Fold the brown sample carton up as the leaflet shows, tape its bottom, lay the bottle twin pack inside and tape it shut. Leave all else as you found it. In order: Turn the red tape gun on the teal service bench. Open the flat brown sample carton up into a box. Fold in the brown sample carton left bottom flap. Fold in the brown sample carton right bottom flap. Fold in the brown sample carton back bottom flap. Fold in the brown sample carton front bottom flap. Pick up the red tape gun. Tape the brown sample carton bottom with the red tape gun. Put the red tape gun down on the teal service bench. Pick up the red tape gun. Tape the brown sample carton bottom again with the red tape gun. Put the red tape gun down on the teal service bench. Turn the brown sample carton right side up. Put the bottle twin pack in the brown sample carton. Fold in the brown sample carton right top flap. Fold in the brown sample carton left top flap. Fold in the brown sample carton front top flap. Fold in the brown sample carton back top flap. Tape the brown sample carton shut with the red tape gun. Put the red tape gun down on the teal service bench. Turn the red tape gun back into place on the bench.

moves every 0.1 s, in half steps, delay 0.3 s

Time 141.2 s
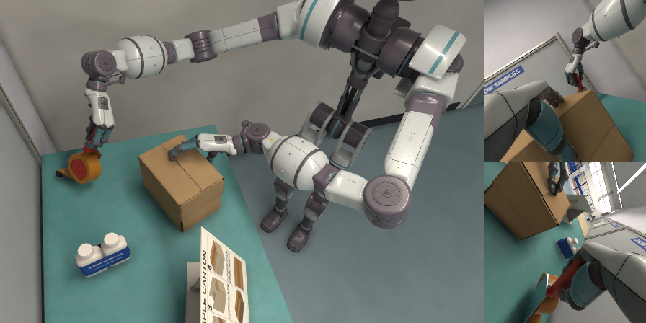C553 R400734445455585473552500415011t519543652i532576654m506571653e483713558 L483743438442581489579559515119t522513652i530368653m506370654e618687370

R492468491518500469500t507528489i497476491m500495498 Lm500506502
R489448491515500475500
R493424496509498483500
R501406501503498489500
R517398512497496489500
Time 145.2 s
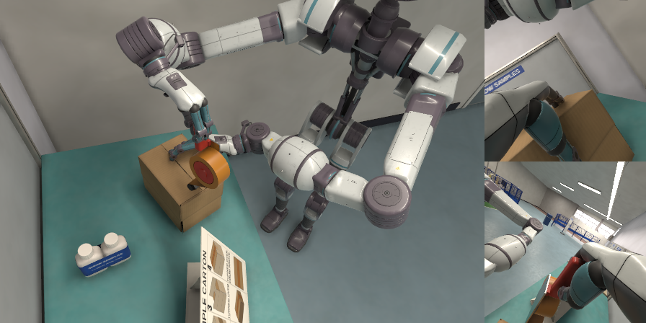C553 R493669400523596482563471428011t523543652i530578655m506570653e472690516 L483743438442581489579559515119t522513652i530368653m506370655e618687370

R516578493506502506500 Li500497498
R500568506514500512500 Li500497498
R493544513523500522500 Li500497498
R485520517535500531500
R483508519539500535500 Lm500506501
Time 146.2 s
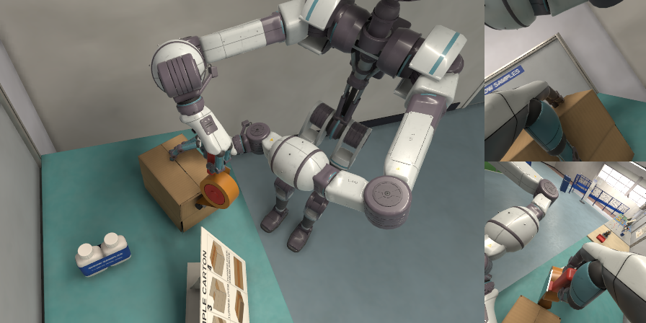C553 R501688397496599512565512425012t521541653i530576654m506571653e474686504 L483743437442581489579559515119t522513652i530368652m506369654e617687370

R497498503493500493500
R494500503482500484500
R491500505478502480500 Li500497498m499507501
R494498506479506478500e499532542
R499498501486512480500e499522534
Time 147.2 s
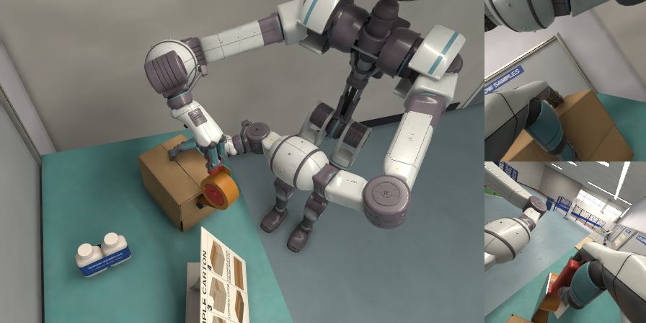C553 R501688398515599496558488419011t522543652i530578655m506572653e474694515 L483743438442581489579559515119t522513652i530368652m505370654e617687370

R500496500519500517500
hold
hold
R496498501511500509500
R497498500521500513500
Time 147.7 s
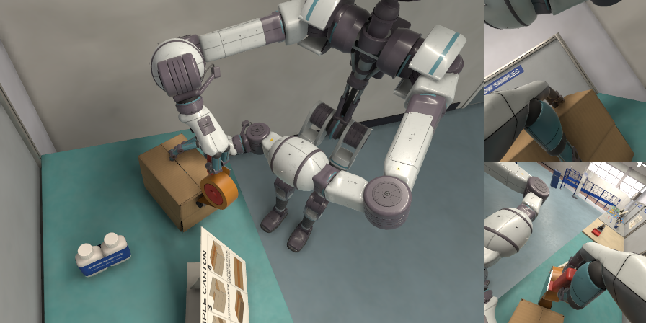C553 R501688397499599515557512419013t522541653i530576654m506571653e473685506 L483743438442581489579559515119t522513652i530368652m506369654e617687370

R500498497518500513500 Lm500507502
hold
hold
hold
R490482512501500501500 Lm498508501
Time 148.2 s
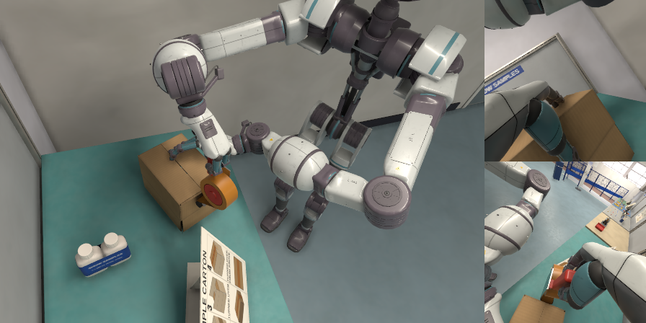C553 R501688397495598521556520420013t522543652i531579655m506573654e474682502 L483743438442581489579559515119t522513652i530368652m507369654e617687370

R484466521497500497500
R475464532492500491500
R468474539486500485500
R459482544481500483500
R456486547479500481500
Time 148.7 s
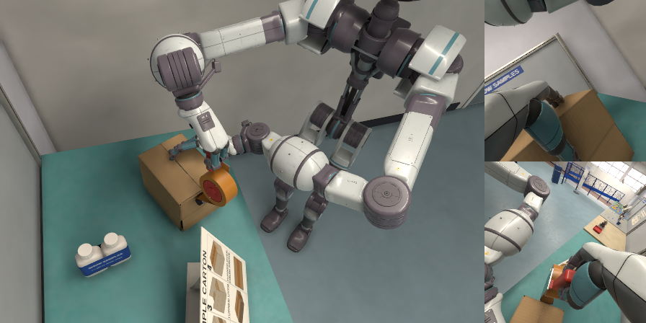C553 R499684399498598517556515419013t522543652i531579655m506573654e473682504 L483743438442581489579559514119t522513652i530368652m506369654e617687370

R456494547482500484500t507527489i499470488
R458502546486500485500
R459508544489500488500e497514566
R461508543489500488500t509526490m500494497e500510564
R462506541490500493500 L500504497m498509501
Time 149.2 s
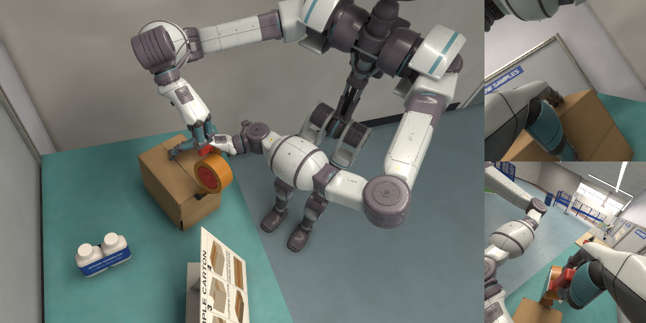C553 R490680410514599499557491418011t522543652i535578655m506572653e471688521 L483743438442581489579559514119t522513652i530368652m506369654e617687370

R467506537493500493500t511526490i491472487 L500500497i500497498
R475508526 L502490496
R484508515500500497500i496472488m501497499 L502480496m499506501
R491508508t504528489i504474491m501502501 L500472497m500504501e494472494
R493508507503498500500 L501470501m501501501
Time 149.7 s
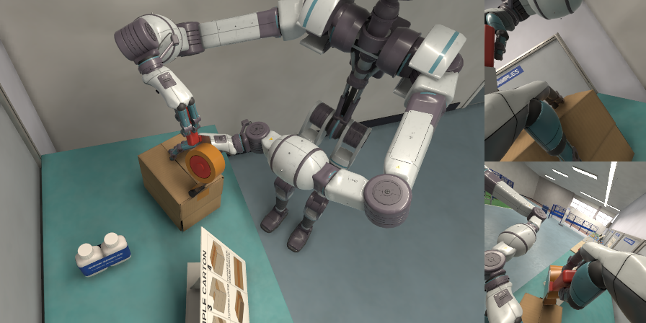C553 R482681420523597488555477420011t524542652i528579655m505568651e471692537 L483743438442581489580559514119t522513652i530369653m505372655e617686370

R493508510503498500500t501528489i501472489 L507474507i500499500m501496500
R491508511 L517484515i501500500m501494499
R490508510501500501500 L535494531i501500500e503502497
R491506508501500501500 L548504545i500501500m501497499e506512500
R493506507t502527489i498470488 L551516545e506522503
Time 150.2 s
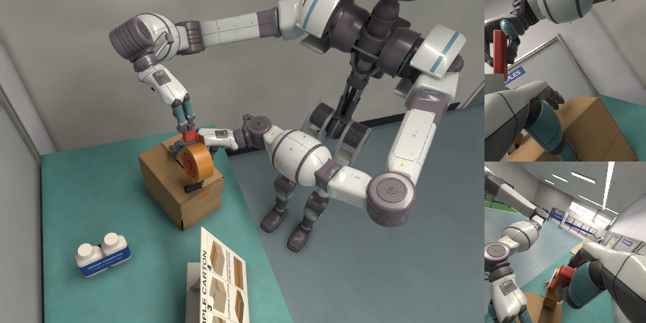C553 R479682422525596487555474421011t527542653i530579655m506567651e472693540 L484736438443582489580558516119t522513652i530370653m505374656e617682369

R493504507501500501500 L541520538
R493506507t502527489i499471488 L523528522i500499500
R493506507i501472489 L506532506
R494506506 L496528498
R494506503t501527490 L494524497e498508504
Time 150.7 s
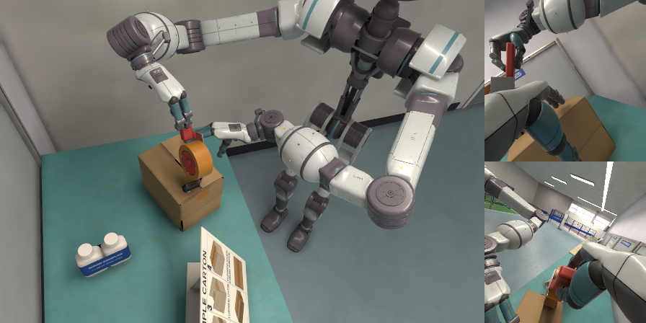C553 R477682425526595485555473421011t526542653i528579655m506567651e472694543 L495739448443582489580558516119t522513652i530371653m506370654e619685369

Ri499470488 L497516497
Lm500503501
Li500502501m500504501
hold
R497504500501500499500t501528489 Li500504501m500506502
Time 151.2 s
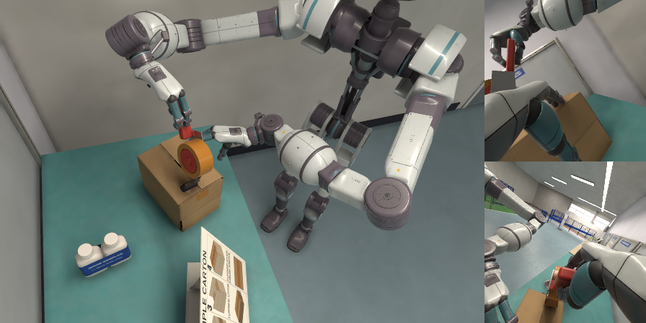C553 R477683426526595485555473421011t524542653i531579655m506568651e472693544 L495743448442581489579559515119t522514652i530368653m506366653e619690370

R496504501493500493500 Lm500506502
R494506503483502485500 Lm500507502
R491506503481502485500 Li499504502
R487502498480504491500 Lm500507502
R483498488484508501500 Li499505502
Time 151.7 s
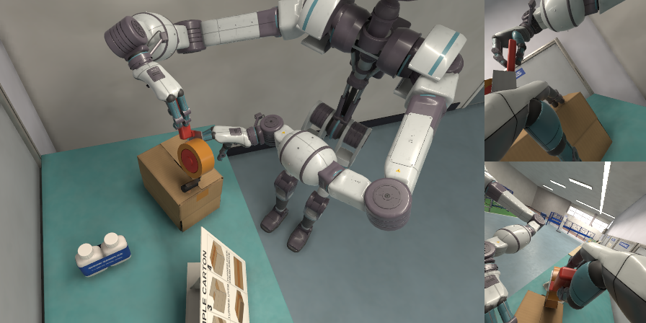C553 R476683426530594482554468422011t523542653i531578655m506569652e472695545 L495743448442581489579559515119t522514652i530369653m506367654e619690370

R479498481487510510500 Lm500507502
R477498478490512515500
R475500480491512514500 Li500504501
R483500488494508508500 Lm500507501
hold
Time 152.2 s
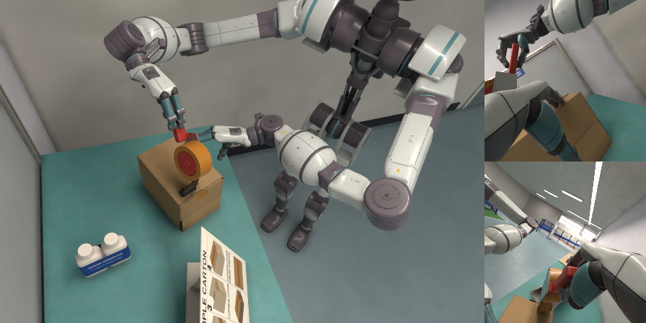C553 R472683423528590466550456425011t521543652i531578655m506570652e475700549 L495743448442581489579559515119t522513652i529370653m505369655e619690370

Lm501507501
R500500500t505525490
hold
Li500503501
hold
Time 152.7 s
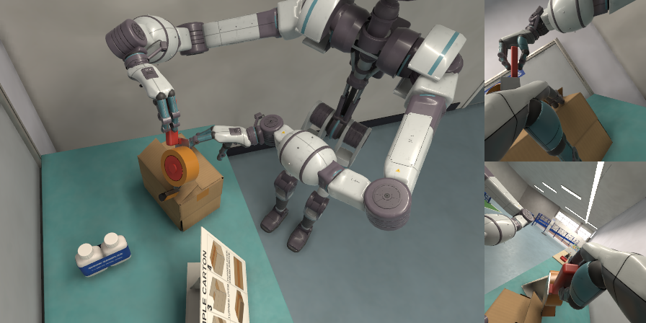C553 R469683421521590462549457424010t521543652i531578655m506569652e475700550 L495743448442580489579559515119t522513652i530371653m506370655e619690370

Li500504501
R500498500 Li500505501
R501480501e493486498 Li500506502
R503456503502498496500 Li499507502m500506501
R507444507504494493500 Li499509502
R514452512506492489500 Li499509502m499505500
R515480513509490486500 Li499510502
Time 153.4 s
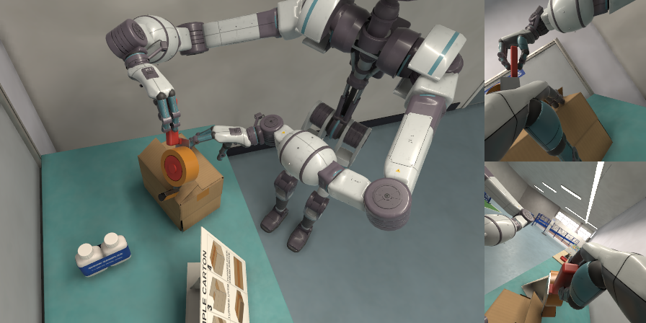C553 R470682421522590462549457424010t522544652i531579655m506569652e475699550 L495743448442580489579559515119t522513652i530371653m506370655e619690370

R514508515509490486500 Li499512503
R511528509510492490500 Li499513503
R508538503513494499500 Li499514504m500503501
R507536499518494505500 Li499514503m500502501
R507534499518496508500
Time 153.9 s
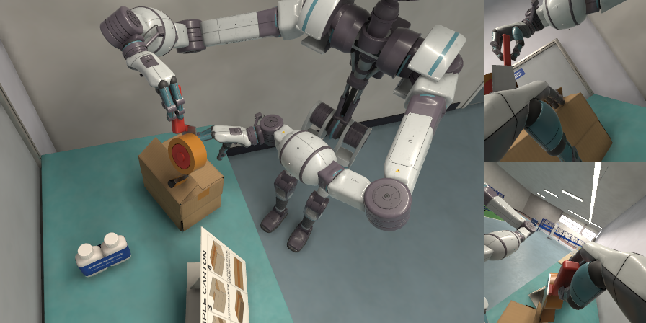C553 R473674424531590470550457425010t523544651i531579655m506569652e473696546 L495743448442580489579559515119t522514652i530373654m506372654e619690370

R503524497514498506500 Lm500501501
hold
R499508499 Lm500500501
hold
L499512496
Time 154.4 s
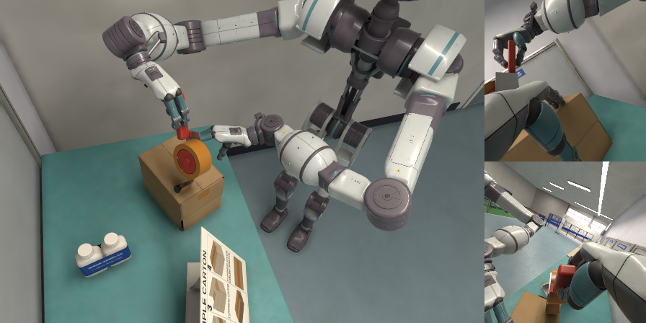C553 R475682425529594482554468422011t522542652i531578655m506570652e472695544 L495743448441580489579560515119t522514652i530374654m506372655e619690370

L492500494m499500500
L482488490502498493500
R497504497 L467486477i499513503m500499500e483468500
L456492462i499509502m500499499e486468500
L453500456m501499499e489476500
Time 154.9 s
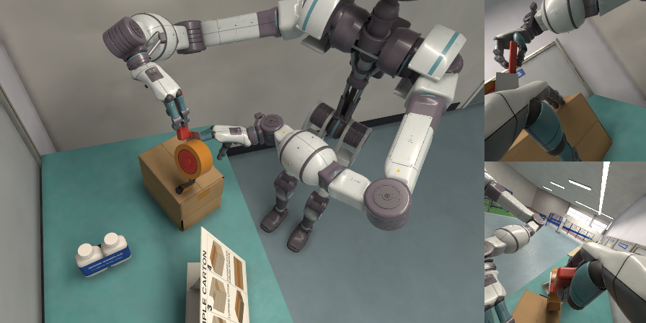C553 R475683425529594482554469422011t522542652i531577655m506570652e472695544 L494742448441580489579560515119t522514652i530375655m506371655e619690370

L459508459e492488500
L471522470i499503500e494502503
L484534480i499502500e497514506
L492534488e498514507
Li499504501
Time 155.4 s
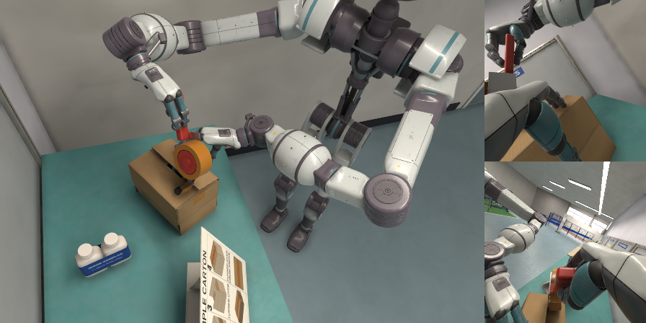C553 R475683425529594482554469422012t522542652i531577655m505570652e472695544 L485740441443581489580558515117t522513652i530383657m506370654e616685370

Li499507502
Li499509502
Li500509502
hold
R500504500503500500500 L496512496
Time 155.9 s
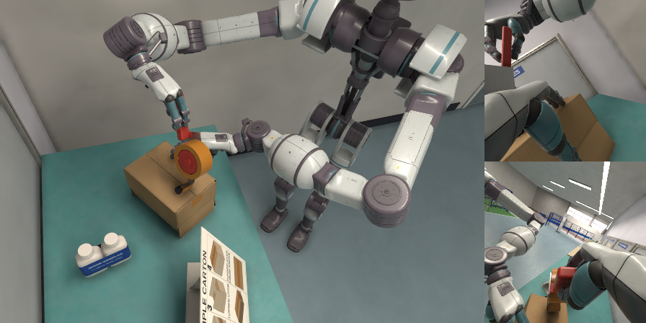C553 R476683425528594482554469422011t522542652i531577655m505570652e473695544 L483742439442580489579559515119t522513652i529376655m506370654e617687370

R501504501506500503500 L496506496
R503506503508500503500 L496502496i501509502
R504506504508500503500 L496498496
Rt506528490i498473488m501499501 L492490494500496494500
L485478493502490496500e477478505
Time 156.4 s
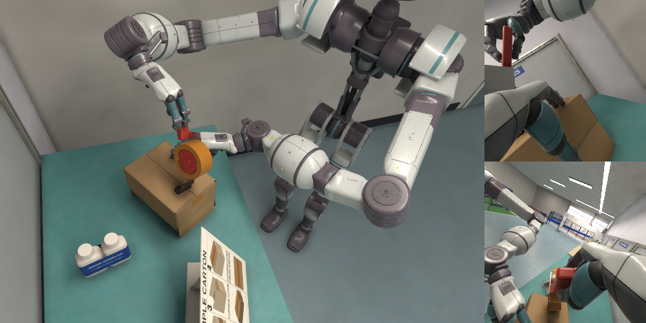C553 R476683426527595483555471421012t522542652i531577655m505570652e472695545 L483742439442581489579559516119t522513652i529378656m506370654e617687370

L471480484500480497500e463486516
L457488478500474497500i499495499e453498526
L455504471500480497500i500488497e465506522
L461512465i500487497e483504511
L478524471e497510506
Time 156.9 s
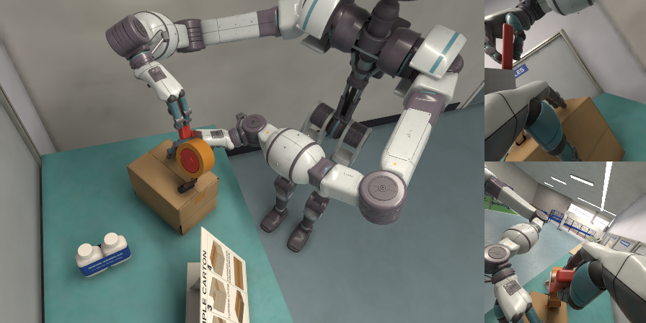C553 R476683426526595485555472421012t522541653i532576654m506570652e472694545 L479738436444582484578558523116t522513652i530385657m506370654e613684371

L493534487e501520507
R501506499 L500530497i500499500e503518506
Lt498498500
hold
Lt497498501
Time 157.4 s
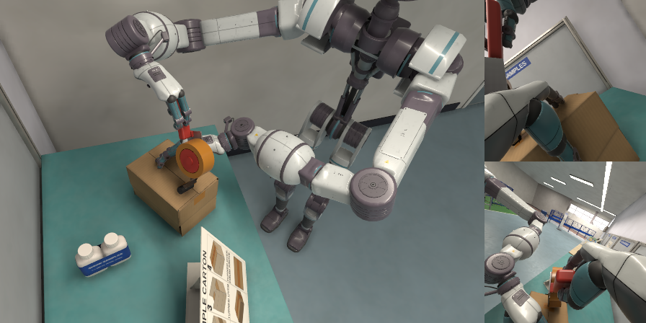C553 R476683426526595485555472421012t522541653i532576654m506570652e472694545 L473742431447582480577557528119t523515651i530370654m506370654e608686375

hold
L499508499t497497501m500501501
hold
Lt497497501m500502501
R497502500501500499500 Lt497497501
R493480504496498490500
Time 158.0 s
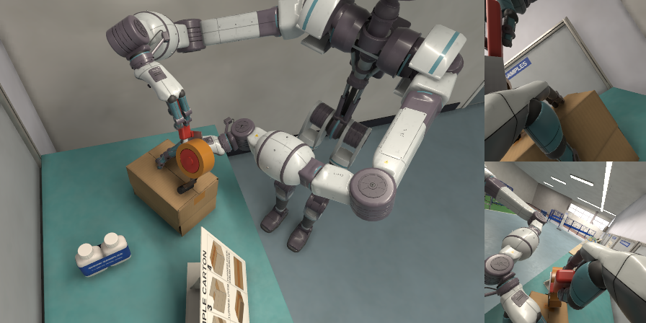C553 R477683426526595485555472421012t522541653i532576654m506570652e472694545 L473743431446582480577558528119t522515651i530370653m506369654e609687375

R484456509491498484500 Lt498496501m500503501
R465436525493500490500 Li501501501
R445432541500502503500
R421442556505502514500t509527490i497474489m500496498e484442518
R405464560508502523500 Lm499505501
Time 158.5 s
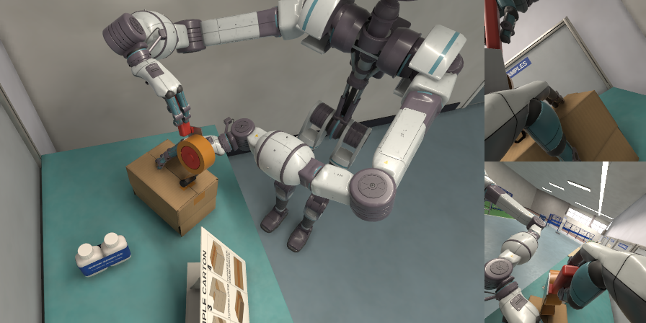C553 R476679427532593481554466423011t522542653i532577654m506569653e472694545 L473743431446582480577558529119t521514652i530370653m506368654e609688375

R397484560512504527500 Li500502501
R397496554512504527500t504530488i502476491m500500499 Lt499497500
R400524540512504524500 Li500503501
R405548522509502521500t499526490 Lm500506500
R409570503507502519500 Lt500496501i500503501
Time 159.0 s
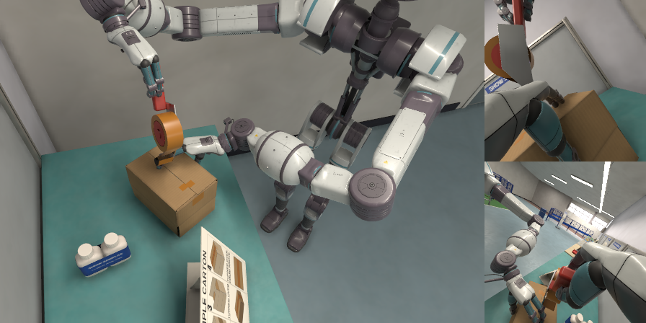C553 R455667440519597483555475421011t526540654i526576654m506566651e469683549 L473743431446582480577558528119t521514652i530369653m506368655e608687375

R410586495504502516500
R412594492502502514500t499524491i501472489m500499500 Lt501495501m500506501
R412596492501502516500e502512490 Lt501494501
R412594492501504516500 Lt501495501m500507501
R412594492501504516500 Li500504501
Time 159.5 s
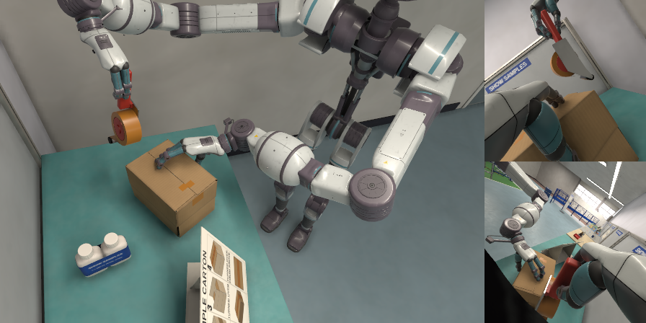C553 R430681446503599489557490418009t526543652i528579655m506567651e469681548 L473743431446581480577558528119t521514651i530370653m506369654e609688375

R421594492500502514500
R432594493500502514500t500525491 Lm500508502
R458590496498502513500
R483584502495502515500t499525491i503472489 Li499505502
R503574509487500524500
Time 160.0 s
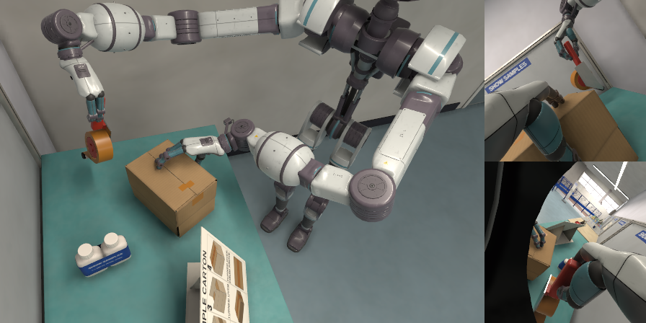C553 R407705445492599491556497417009t525543652i526579655m506566651e469684542 L473743431446582480577558528119t522512652i530369653m506368654e609688375

R512562510479500533500e524538607 Li499505501
R511550509472500540500e528524622 Lm500509501
R508548506469500543500e532520618
R508556503474500533500e530524587
R514572503484500521500e527528560 Lt499496500
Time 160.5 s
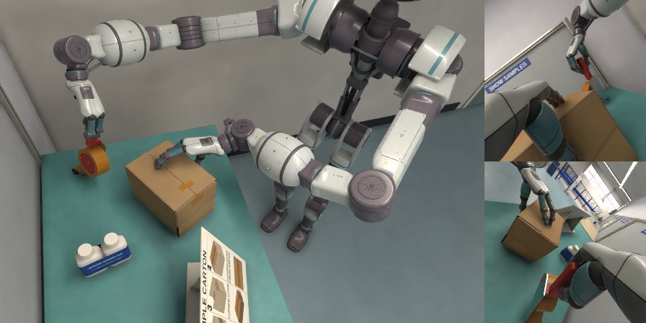C553 R402726446475595484555501417010t521542653i529577655m506567652e472693552 L473743430446581480577558528119t522512652i530371654m506369655e609688375

R518578508491500511500t505526490m501497498e524526543 Li500501500
R527586513e522522537 Lt499496501m500506501
R529580519
R533584523t507524491m500494498 Lt498496501
R528578518 Li500499500m500505501
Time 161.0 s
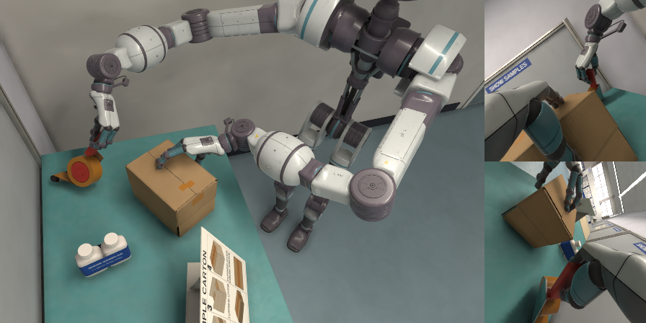C553 R404741447453583470555501416010t518543652i529577655m506569652e479699571 L473743431445581480576558528119t522512651i529372654m506371655e609688375

R521572513 Lt498496501
R514564509m501498500 Li501499500m500505501
R513562507 Lm500505501
R511560506t500527490i500473488m500501502
R511560506t499522492i500478491e508518500 Lt498496500
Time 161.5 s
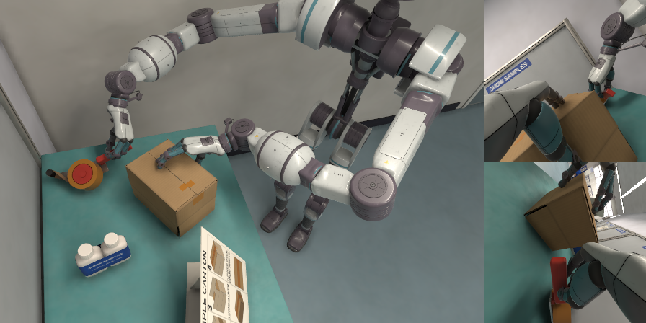C553 R411760452451581468555500417010t523542653i529578655m506566649e484704579 L473743431445581480576558528119t522512651i530371654m506370655e609688375

R507540504t499509498i500492498m500502502
Rt498501499i500501500m500503501 Lt498496501
Rt498501499m500504502 Lt498497501
R499510499t499501500i500501500m500505503
Rt499500500i500501500 Lt498497500
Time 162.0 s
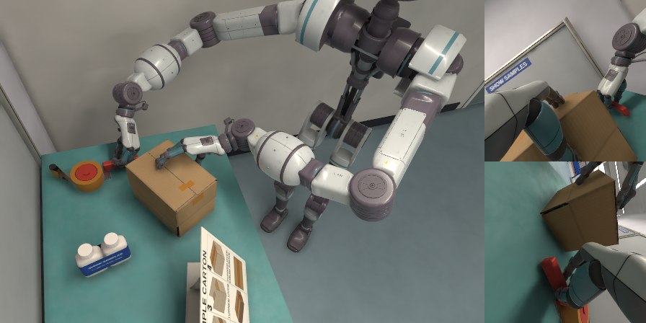C553 R414773454451581468555500416009t526539653i529577655m506562646e487708581 L473743431446581480576558528119t522511651i530370653m506369655e609688375

R497508497t499499500i500503500m499507504
Rt498494499i500506499m499515506 Lm500506500
Rt496490499i500508499m499523508
Rt497490500i500508500m500533510
Ri501504500m500532508 Li500502501m500506501
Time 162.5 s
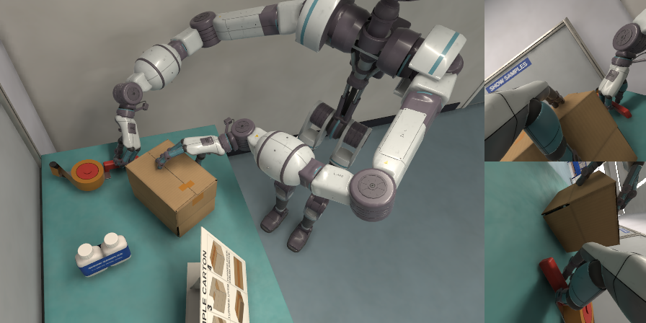C553 R415774454452582468555500417014t525538654i529580655m506562645e487708580 L473743431446581480576558528119t522511651i530370653m506369655e609688375

Rm500527507
Rm500500501
Rm500491500
Rm500490499 Lm500506502
Rm500495499
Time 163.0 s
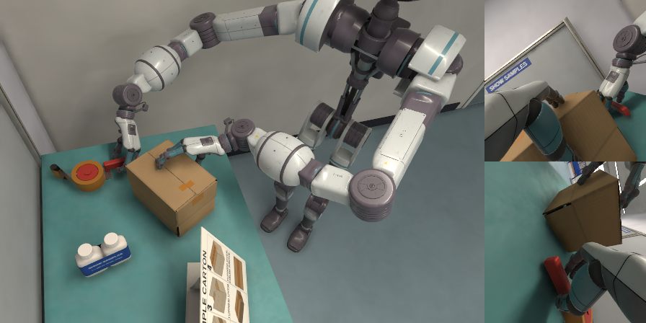C553 R415775454452582468555500417048t522526653i530589654m506600655e487709580 L473743431446581480576558528119t522511651i530370653m506369654e609688375

Rt500501500
hold
hold
R506460503
R510418502500498497500 Lt499497501
R501402480500492486500e482482478 Li500503501
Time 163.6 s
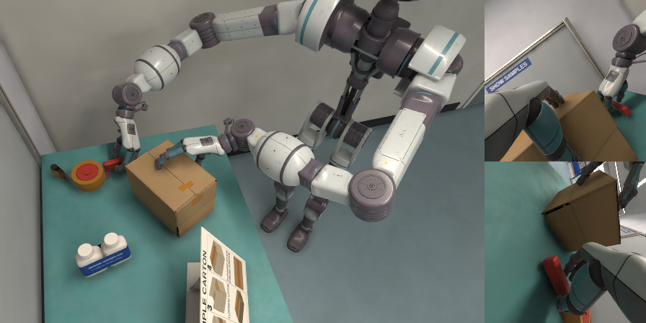C553 R414774454452582468555500417043t522526653i530589654m506590654e487708580 L473743431445581480576558528119t522511651i530370653m506370655e609688375

R488422456504486472500 Lm500506501
R478432436504484466500e472530378
R472432427504482463500e474532348
R478440424504480460500e476524327
R489450422507480461500e475496325
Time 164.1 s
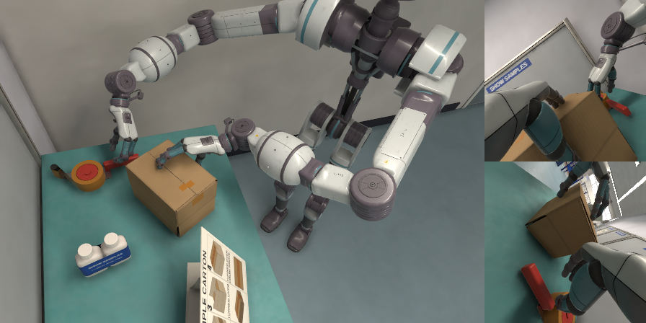C553 R415758451462586467559495420042t522527653i530589654m506590654e484705576 L473743431445581480576558528119t522512651i530370654m506370655e609688375

R502466421507480461500e477468334
R519490418505482462500 Lm500506500
R535516420507482463500
R544536428505484468500
R543536437505486473500
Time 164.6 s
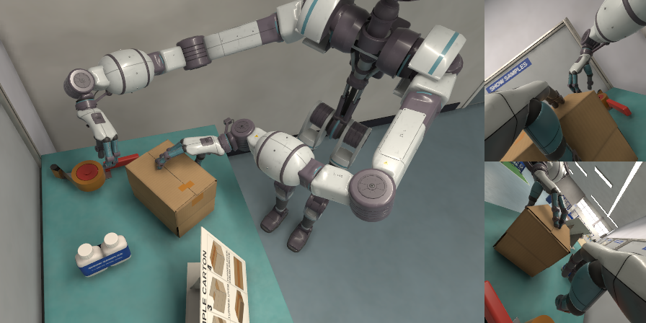C553 R413744432498594466567476430042t522527653i530589654m506590654e477707535 L473743431445581480576558528119t522511652i530370654m506370655e609688375

R537532449505488476500
R525518468503492486500 Lm501506501
hold
Li499502500
Lm500506502
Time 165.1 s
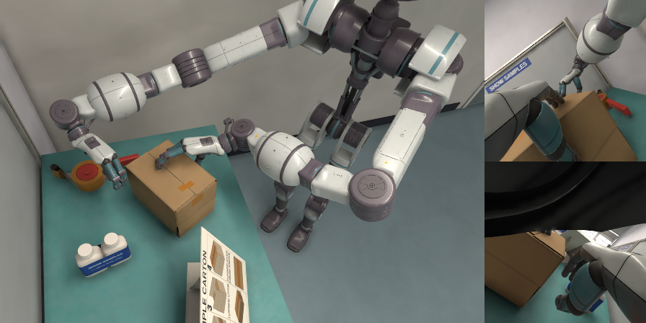C553 R423750416529591470567458438042t522527653i530589654m506590654e479698502 L473743431446581480576558528119t522511652i530370653m506370654e609688375

hold
hold
Li500505501
R499502499 Li500507502
Lt500497501i500509503m500505501
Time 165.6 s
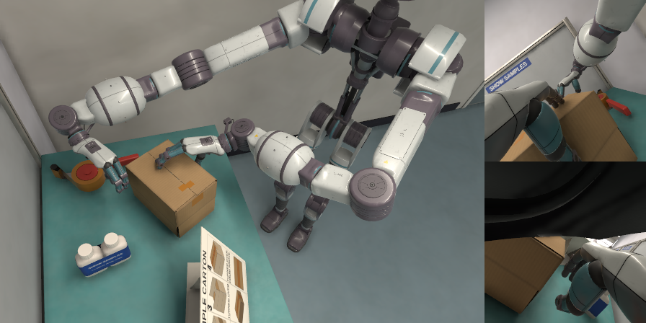C553 R425751414531591471567457439042t522527653i530589654m506590654e479696498 L473743431446582480576558528119t521511651i529370653m506370654e609688375

R499502499 Li500511504m500505501
Li500510503
Lt500496501
Li501508502
Li501506501m500503500
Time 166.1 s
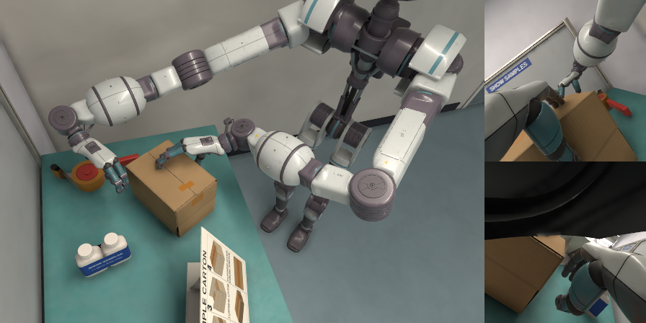C553 R425751414531591471567458439042t522527653i530589654m506590654e479696498 L473742431445581480576558528119t522512652i529373654m506371655e609688375

Li501505501m500502500
Lt499496501i500504501
Li500503501m500501500
Li500502501
Li501502501m500501500
Li501502500m500501500
Lt499497500m500501500
Li501502500
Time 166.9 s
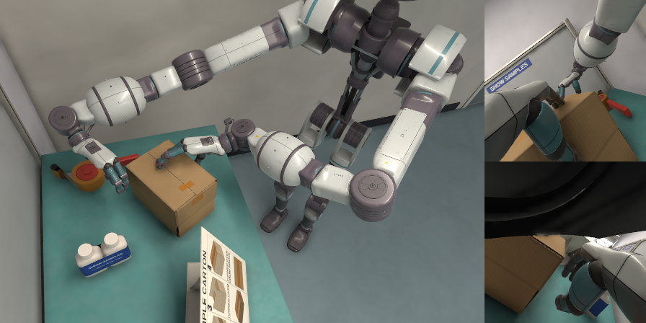C553 R425751414531591471567458439042t522527653i530589654m506590654e479696498 L473742431445581480576559528119t522511652i530373654m506371655e609688375

Li501501500
Lt499496501i501500500m500501500
hold
Lt499496501i501499500
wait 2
Li500501500
hold
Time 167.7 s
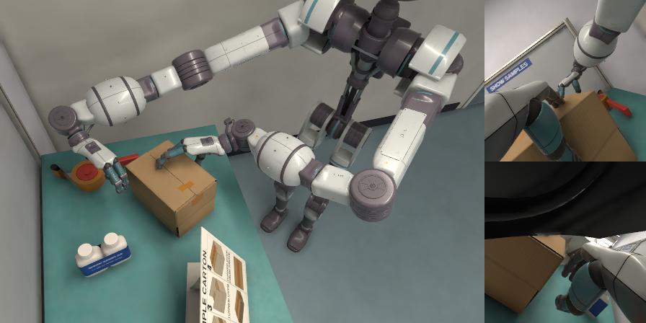C553 R425751414531591471567458439042t522527653i530589654m506590654e479696498 L473743431445581480576558528119t522510652i530372654m506370654e609688375

Lt500498501
Li501500500
Lm499503501
Lt500498500i501499500
hold
Lt500499500m500503501
hold
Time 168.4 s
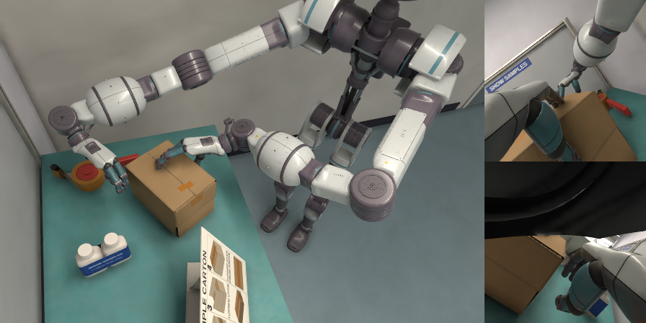C553 R425751414531591471567458439042t522527653i530589654m506590654e479696498 L473743431445581480576558528119t522510652i530371654m506369654e609688375

hold
hold
Lm500504501
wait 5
Li500501500m500505500
hold
hold
hold
hold
Lt501498500m501504501
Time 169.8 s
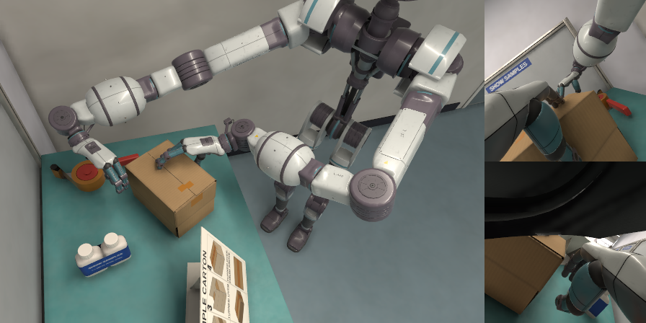C553 R425751414531591471567458439042t522527653i530589654m506590654e479696498 L473743431445581480576558528119t522510652i530372654m506370654e609688375

hold
Li500498499
Lt500499500m500504501
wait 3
Lt499498501
Li501497499m500503501
hold
hold
Lt499499500i500498499
Lm500504501
hold
Lt499498501
Lt499498500
Lt499499500i501497498
Li501496498
Lt500498501i501496498
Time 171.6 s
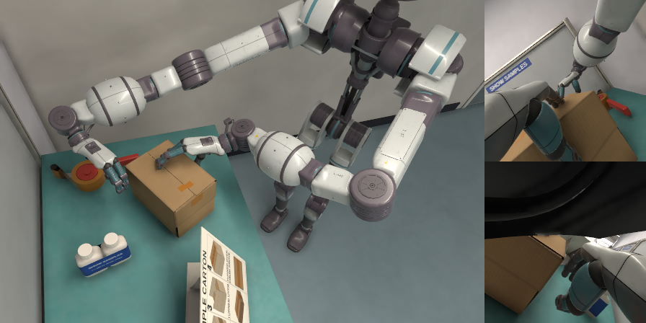C553 R425751414531591471567458439042t522527653i530589654m506590654e479696498 L473743431445581480576558528119t522509652i530371654m506369655e609688375

Li501495497m501504500
Lt500498500
Li500494497
Lt499499500m500505501
Lt499499500i500494497
hold
Li501494497
hold
hold
Lt499499500i500498499
Li500501500
Lm500506501
Li499500500
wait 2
R505502520 L500504500
R513502543 L503502503
R521504554500502500500 L512502513501502499500
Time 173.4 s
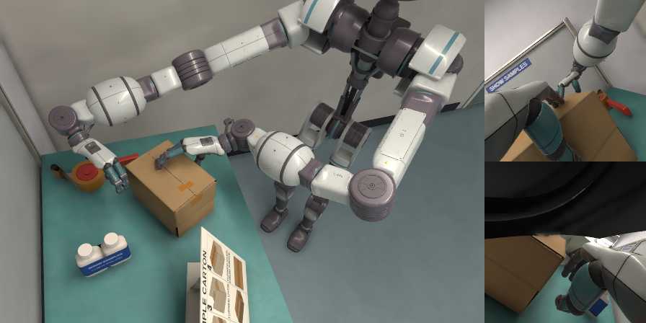C553 R425751414531591471567458439042t522527653i530589654m506590654e479696498 L473743431445581480576558528119t522510652i530370653m506370654e609688375

R527498549499504499500 L526502525501504499500e510498493
R533500543499506499500 L535504528501506499500
R536500541499506499500e510542592 L537504528500506497500i501499500m500503502
R536502541499506499500 L537504528500506497500m500503501
R531500542499506499500 L536504529501506499500t500500501m500503501
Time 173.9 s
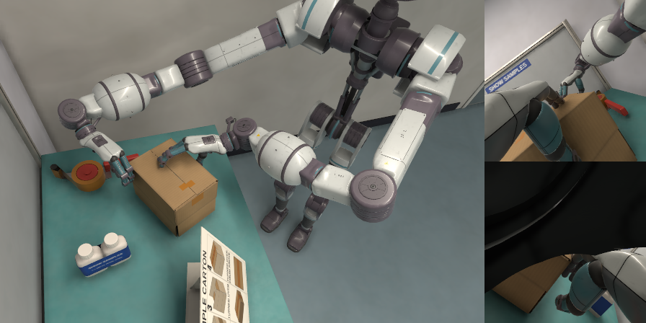C553 R429751423530591472566459438042t522527653i530589654m506590654e480708516 L475742433445581481577558527119t521510652i529371654m506371654e610688374

R531502542499506499500i500501501 L535506531501508499500t500504500e513502493
R529500536499506499500 L533506529501508499500e510498493
R511496514 L521508519t500503499m501503500
R490492493 L510512507t500502500
R486492485i500499499
